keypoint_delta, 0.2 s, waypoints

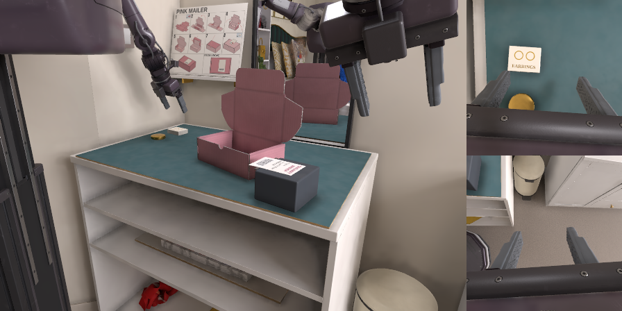R 188 50 357, 45 82 35, 85 -26 -46, 60. L -229 214 1225, 26 88 39, 79 4 -61, 92. Base. Camera 343, 0 32 95, 100 -1 0

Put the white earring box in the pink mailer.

R500500500500500500500500500 L489560569499504480489512484 B500500500
